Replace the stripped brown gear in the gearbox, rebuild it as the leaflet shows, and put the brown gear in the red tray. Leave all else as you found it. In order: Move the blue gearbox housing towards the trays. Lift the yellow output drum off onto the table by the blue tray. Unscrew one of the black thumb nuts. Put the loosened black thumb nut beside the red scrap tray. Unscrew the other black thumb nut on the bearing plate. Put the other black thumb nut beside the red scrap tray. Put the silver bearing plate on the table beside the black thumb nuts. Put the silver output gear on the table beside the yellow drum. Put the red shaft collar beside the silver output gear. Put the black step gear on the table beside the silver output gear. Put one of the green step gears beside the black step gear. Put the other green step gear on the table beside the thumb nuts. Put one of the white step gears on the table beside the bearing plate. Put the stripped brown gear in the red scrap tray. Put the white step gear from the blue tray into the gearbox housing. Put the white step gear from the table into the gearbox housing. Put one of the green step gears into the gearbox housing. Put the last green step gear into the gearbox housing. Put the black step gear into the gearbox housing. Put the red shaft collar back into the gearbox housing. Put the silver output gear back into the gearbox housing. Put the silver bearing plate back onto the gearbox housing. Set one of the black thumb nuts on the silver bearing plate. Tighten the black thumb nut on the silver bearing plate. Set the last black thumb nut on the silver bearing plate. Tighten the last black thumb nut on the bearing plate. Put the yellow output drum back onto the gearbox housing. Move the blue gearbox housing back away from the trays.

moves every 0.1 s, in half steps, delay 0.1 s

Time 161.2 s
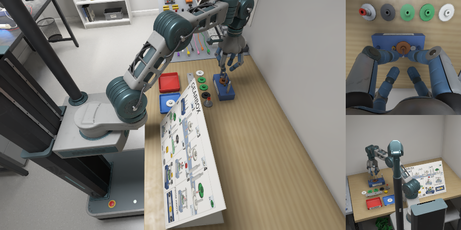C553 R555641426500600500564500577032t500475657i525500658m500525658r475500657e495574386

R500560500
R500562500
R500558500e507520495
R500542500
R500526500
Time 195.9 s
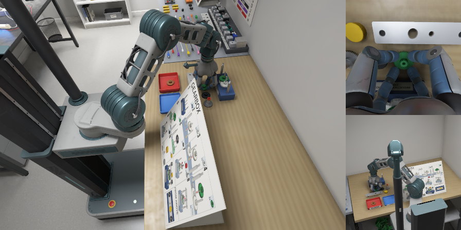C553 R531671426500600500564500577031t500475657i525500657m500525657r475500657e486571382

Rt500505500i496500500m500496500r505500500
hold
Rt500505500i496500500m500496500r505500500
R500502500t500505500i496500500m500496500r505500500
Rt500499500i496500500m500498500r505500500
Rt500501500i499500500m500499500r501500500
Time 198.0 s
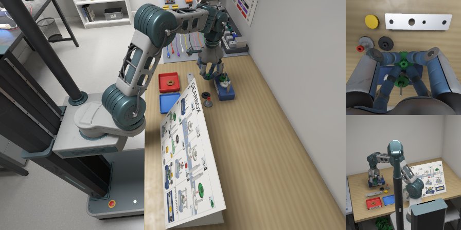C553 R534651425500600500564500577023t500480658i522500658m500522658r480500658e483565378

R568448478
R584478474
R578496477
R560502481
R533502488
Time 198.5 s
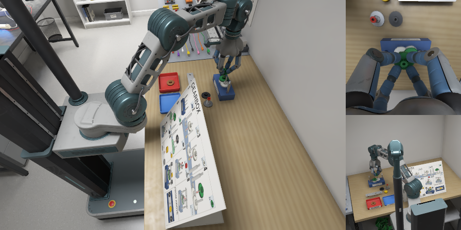C553 R552639419499600500564500577023t500480658i522500658m500522658r480500658e491569380

hold
hold
R500500500
R500504500
R500516500
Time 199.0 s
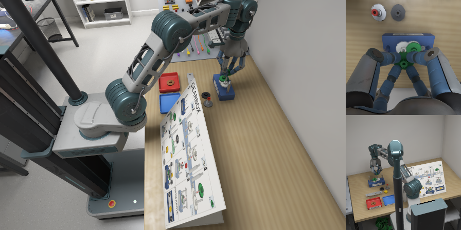C553 R555639418500600500564500577023t500480658i522500658m500522658r480500658e494572380

R500528498
R500528498
R500520500
hold
R500504500
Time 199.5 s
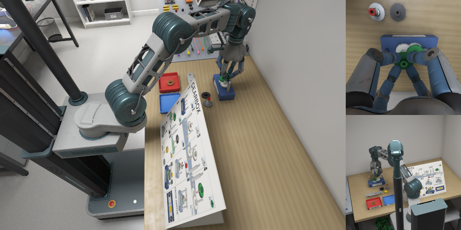C553 R555645418500600500564500577023t500480658i522500658m500522658r480500658e494572380

R500500500
hold
hold
hold
R500520500e504510496
R500540500
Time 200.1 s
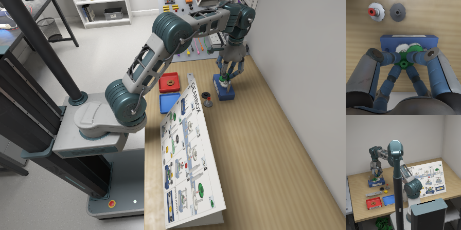C553 R555645418500600500564500577023t500480658i522500658m500522658r480500658e494572380

R500544500
R500532500
R500516500t500506497i491500496m500491496r508500495
Rt500500499i498500498m500498498r501500498
Rt500495500i503500500m500503500r496500500
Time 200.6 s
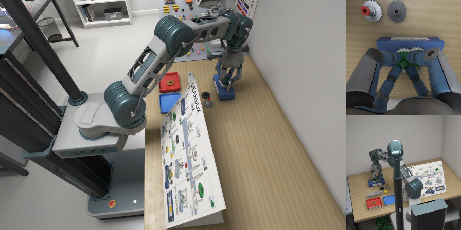C553 R555654418500600500564500577023t500480658i522500658m500522658r480500658e496575380

Rt500495500r495500500
Rt500495500i504500500m500504500r495500500
Rt500498500i502500500m500502500r497500500
Rr499500500
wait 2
R500486500
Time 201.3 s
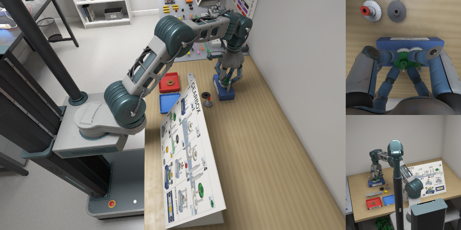C553 R555654418500600500564500577032t500474657i525500657m500525657r475500657e496575380

R500472500
R500466500
R498466498
R490468497
R475474493
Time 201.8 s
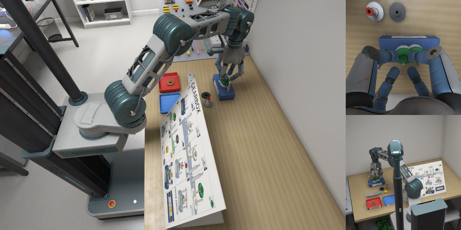C553 R555647418500600500564500577032t500474657i525500657m500525657r475500657e495573380

R452486485
R431500480
R423520479
R427544482
R444570486
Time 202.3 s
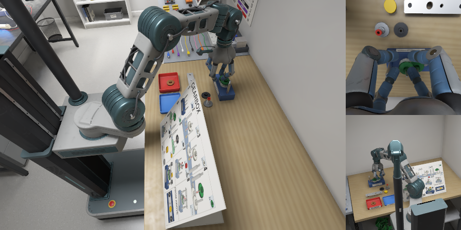C553 R544645415501600500564500577032t500474657i525500657m500525657r475500657e485565373

R460584489
R477576493
R487556495
R494530499
hold
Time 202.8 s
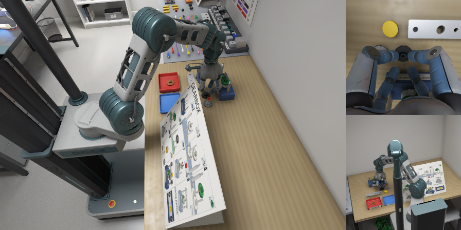C553 R532663412500600500564500577032t500474657i525500657m500525657r475500657e483565372

R502500500
hold
R500502500
R498516500e502510498
R498528500
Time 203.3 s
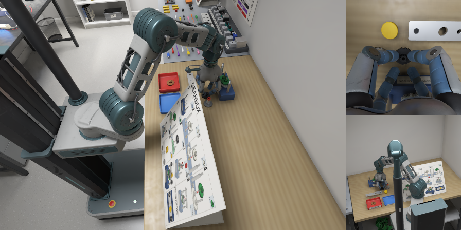C553 R532665412500600500564500577032t500474657i525500657m500525657r475500657e483565372

R500526498
R500518500
R500510500
hold
hold
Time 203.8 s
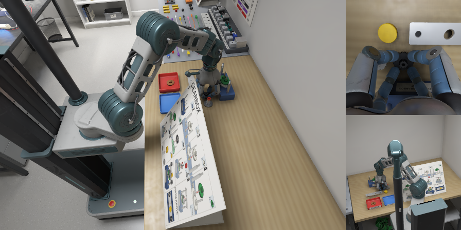C553 R532671412500600500564500577032t500474657i525500657m500525657r475500657e485568373

Rt500505500i496500500m500496500r504500500
hold
Rt500505500i496500500m500496500r505500500
Rt500506500i495500500m500495500r505500500
Rt500505500i495500500m500496500r505500500
Rt500501500i499500500m500499500r501500500
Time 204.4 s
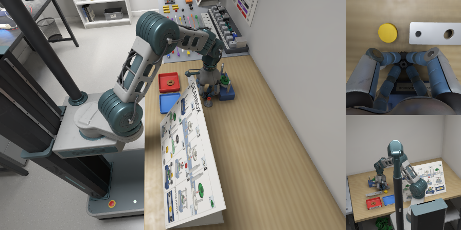C553 R532670412500600500564500577023t500480658i521500657m500522658r479500658e484568373

Rt500504497i495500497m500495497r505500497
Rt500507496i491500495m500490495r510500495
Rt500509495i487500493m500487493r513500493
Ri487500494m500487494r513500494
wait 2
R500494500
R500486500
R500478500
R500476500
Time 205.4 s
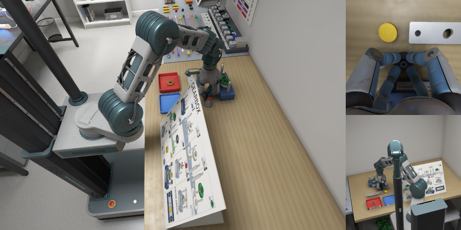C553 R532670412500600500564500577023t500480657i521500657m500522658r479500658e484567372

R502464502
R507446505
R515422510
R526406515
R535406520
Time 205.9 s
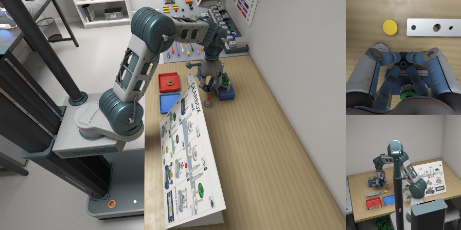C553 R533657413500600500564500577023t500480657i521500657m500522658r479500658e482564371

R543418527
R561448539
R574478548
R572498544
R556504534
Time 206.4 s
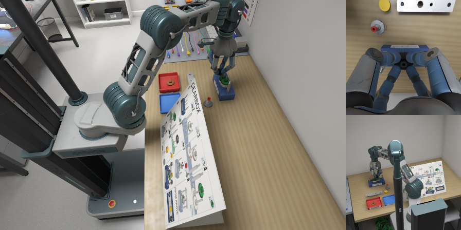C553 R547639421500600500564500577023t500480657i521500657m500522658r479500658e489568379

R530504519
R511502509
hold
hold
R500516498
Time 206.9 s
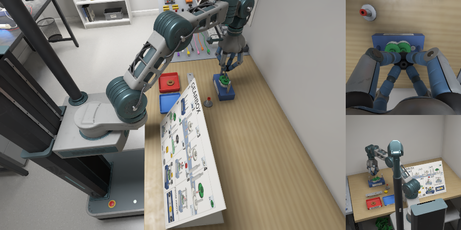C553 R555639426500600500564500577023t500480657i521500657m500522658r479500658e495574386

R500530498
R500530498
R498520500
R500510500
hold
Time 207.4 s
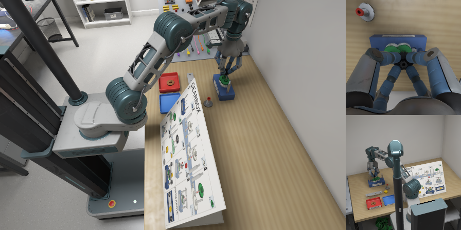C553 R554645426500600500564500577023t500480657i521500657m500522658r479500658e495574385

R500500500
hold
R500502500
R500516500
R500530500
R500532500
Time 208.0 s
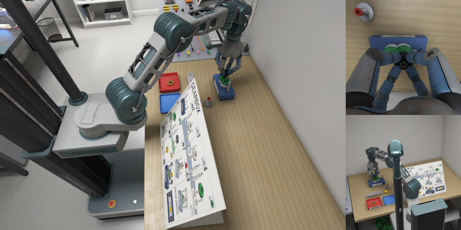C553 R554646426500600500564500577023t500480657i521500657m500522658r479500658e495575385

R500522500t500509496i488500494
R500510500t500506497i491500496m500491496r509500496
Rt500500499i499500498m500498498r502500498
R500500500t500496500i504500500m500503500r496500500
Rt500495500m500504500
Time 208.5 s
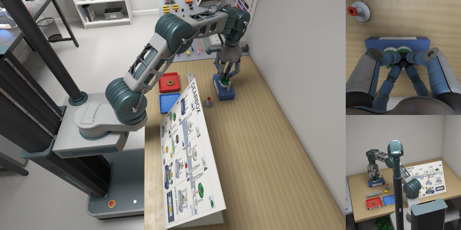C553 R554652426500600500564500577023t500480657i521500657m500522657r479500658e496576385

Ri504500501r495500501
Rm500502500r498500500
Ri501500500
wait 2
R500490500
R500480500
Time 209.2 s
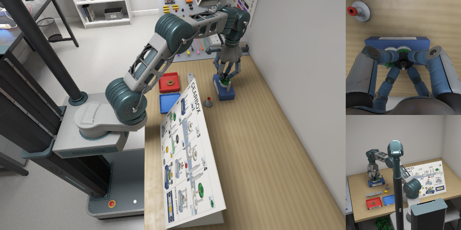C553 R554652426500600500564500577032t500475657i525500657m500525657r475500657e496576385

R500474500e500500496
R498476498t500501500
R493476489t500503499i495500498m500495498r505500498
R483476476t500503500i497500500m500497500r502500500
R464484452t500502500i496500499m500496499r504500499
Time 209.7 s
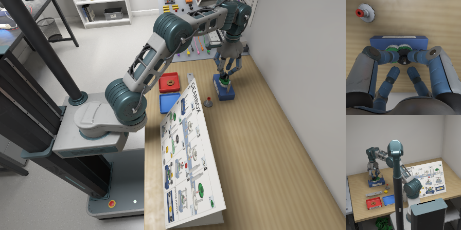C553 R553645424500600500564500577028t500476657i523500657m500523657r477500657e495574384

R448494432i500500501m500500501r500500501
R438506417t500502499i497500499m500497499r503500499
R436518415t500499500i501500500m500501500r499500500
R443538422t500500501i501500501m500501501r499500501
R454556435t500499501
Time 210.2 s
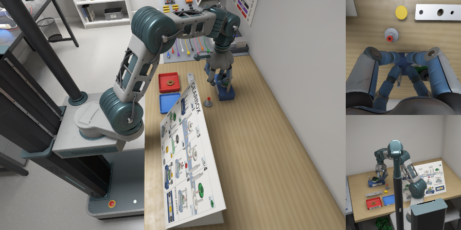C553 R539647405501600500564499577025t500478657i521500656m500521656r479500656e483563368

R471560457i501500501r499500501
R483550478
R493530493
hold
hold
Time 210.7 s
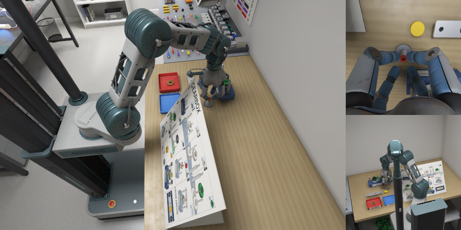C553 R533658397500600500564500577027t500477658i523500658m500523658r477500658e479561361

hold
R500514500
R500528500
R500530500
R500518500
R498508500
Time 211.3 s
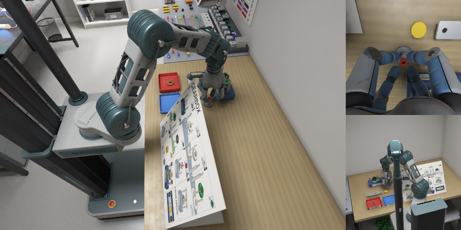C553 R533663397500600500564500577027t500477658i523500658m500523658r477500658e481563362

hold
hold
Rt500505500i495500500m500494500r505500500
hold
Rt500505500i495500500m500494500r505500500
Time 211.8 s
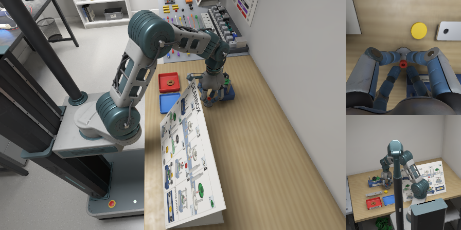C553 R533664398500600500564500577022t500480658i521500658m500520658r479500658e481563362

Rt500505500i494500500m500494500r506500500
Rt500505500i495500500m500494500r505500500
Rt500503500i494500500m500497500r506500500
Rt500503498i496500497m500495497r504500497
Rt500504497i493500496m500492495r507500496
hold
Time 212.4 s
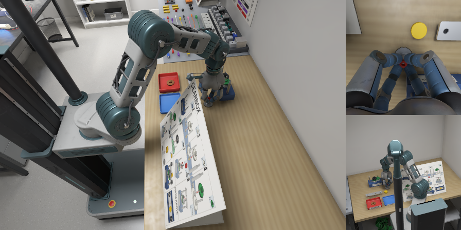C553 R533664398500600500564500577013t500484659i516500659m500516659r484500659e481563362

hold
Ri494500497m500494497
hold
hold
R500492500
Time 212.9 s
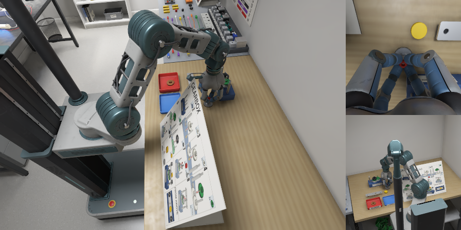C553 R533664398500600500564500577012t500484657i515500658m500515658r484500658e481563362

R500482500
R500478500
R502476500
R505464505
R510448513
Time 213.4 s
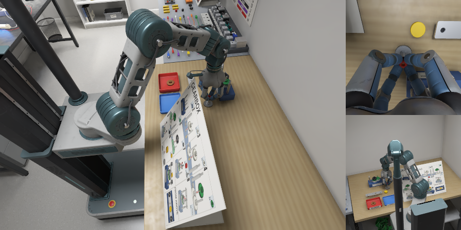C553 R533661397500600500564500577012t500484657i515500658m500515658r484500658e480562362

R519428526
R531418539
R541430556
R551452571
R562478581e555546572
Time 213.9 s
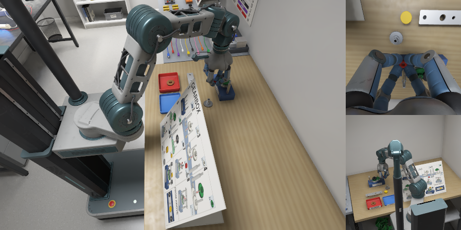C553 R539642406500600500564500577012t500484657i515500658m500515658r484500658e481561366

R564496585e560558580
R555504574
R541504556
R522502530
R507502509
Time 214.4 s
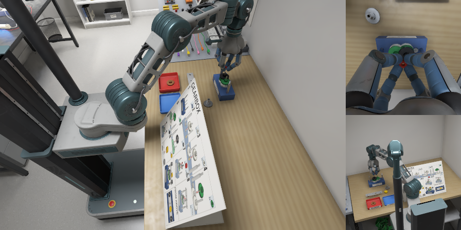C553 R554639425499600500564501577012t500484657i515500658m500515658r484500658e494573384

hold
hold
R500514502
R502526502
R502532500
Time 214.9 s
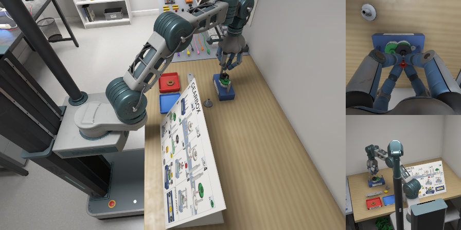C553 R555640426500600500564500577012t500484657i515500658m500515658r484500658e495575385

R500530500
R500524500
R500518500
R500512500
R500508500
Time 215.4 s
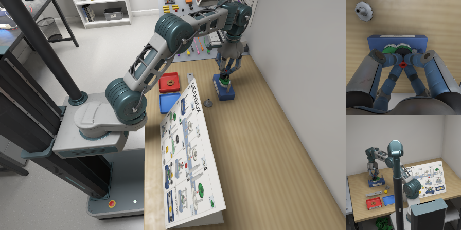C553 R555647426500600500564500577011t500485657i515500657m500515658r485500658e496576385

hold
hold
R500508500
R500516500t500503499i495500498m500496498r505500497
R500514500t500501499i498500499m500499499r502500499
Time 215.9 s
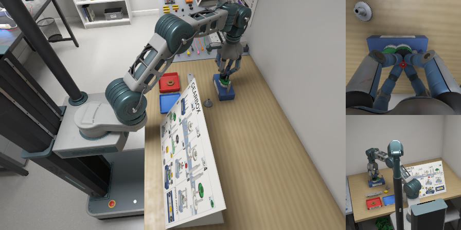C553 R555649426500600500564500577012t500484657i515500658m500515657r485500658e496576385

Rt500499500i501500500m500501500r499500500
Rt500497500i503500500m500503500r497500500
Rt500495500i505500500m500505500r495500500
Rt500493500i507500500m500507500r493500500
Rt500496500i505500500m500505500r495500500
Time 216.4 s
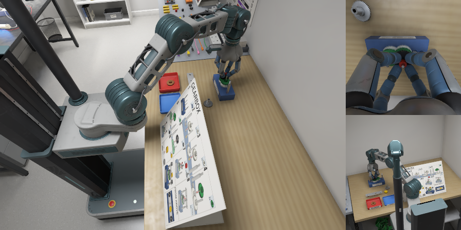C553 R555650426500600500564500577020t500480657i519500658m500519658r481500658e496576385

Rr498500500
hold
hold
R500484500
R500470498t500498500i502500500m500503500r497500500
R495466493
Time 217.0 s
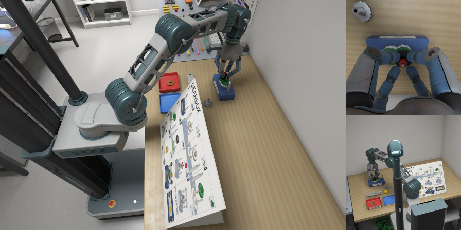C553 R555648426500600500564500577027t500477657i523500658m500522658r477500658e496576385

R488472483m500502500r498500500
R474484465
R460494448
R450500433
R445504426
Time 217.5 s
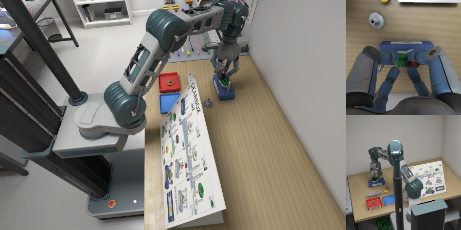C553 R548644417500600500564500577031t500475657i525500658m500525658r475500658e490569378

R445520426
R448536432
R457552445e477492454
R467560456
R481556472
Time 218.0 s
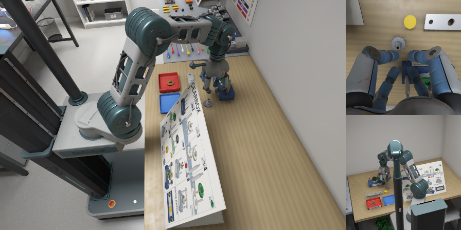C553 R535653400501600500564500577031t500475657i525500658m500525658r475500658e480561363

R490544487
R498526496
hold
R500500500
hold
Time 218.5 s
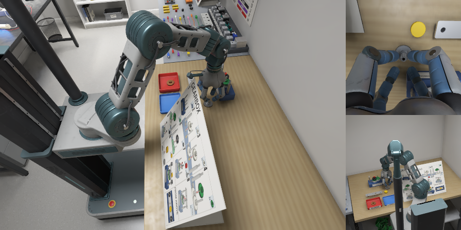C553 R533661398500600500564500577031t500475657i525500658m500525658r475500658e480563361

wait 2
R500516500
R500532500
R500542500
R500540500
R498532500
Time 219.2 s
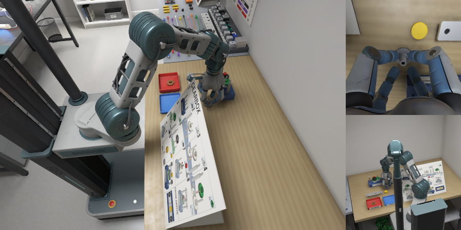C553 R533665398500600500564500577031t500475657i525500658m500525658r475500658e482564363

R500520500
R500508500
hold
Rt500505500i494500500m500495500r505500500
hold
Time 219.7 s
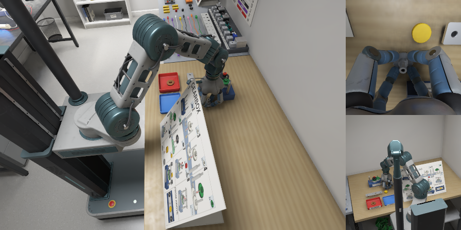C553 R533671398500600500564500577031t500475657i525500658m500525658r475500658e483566364

Rt500505500m500495500r506500500
Rt500501500i494500500m500494500r506500500
Ri499500500m500495500r501500500
Rt500504498i494500497m500495497r505500497
Rt500507497i490500495m500491495r510500495
Rt500510496i486500493m500487493r514500493
hold
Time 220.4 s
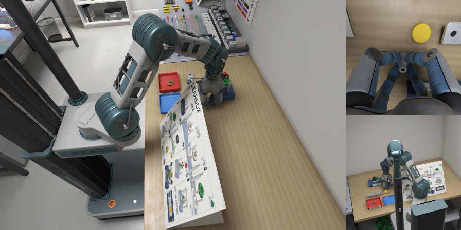C553 R533670398500600500564500577023t500478658i520500658m500520658r479500658e483566364

hold
R500494500
R500486500
R500480500
R500476500
R502466502
R504454504
